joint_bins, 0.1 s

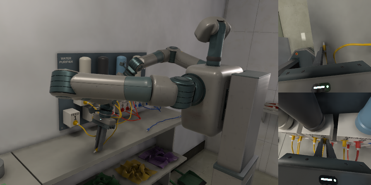R joints 105 16 -101 108 -112 65 -75, 645 79 221, 50 28 -82, 1 -95 -31, 14. L joints 96 51 -119 127 -105 81 -11, 467 317 24, 0 22 -98, 100 1 0, 13. Torso joints 728. Camera -341 969 590, 63 -74 -25, -75 -66 6

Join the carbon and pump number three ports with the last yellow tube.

128 128 128 128 128 128 128 0 133 126 131 137 130 133 128 0 128
